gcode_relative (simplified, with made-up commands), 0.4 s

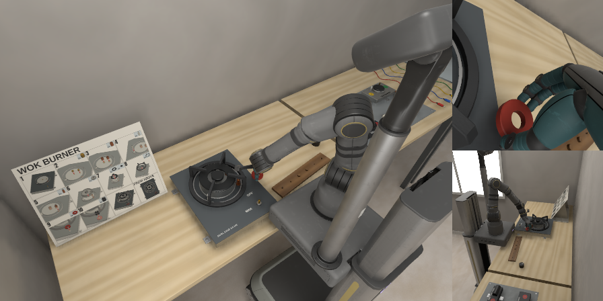R 321 123 82, 2 -1 -100, 71 -71 2, 38, tips 12 9 105, 20 60 105, 5 60 105. Base. Camera -227 626 938, 59 -39 -71, -55 -83 -1

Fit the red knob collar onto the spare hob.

G91 G1 X-68.6 Y43.5 Z4.8 A0.0 B0.0 C0.0 S24.0
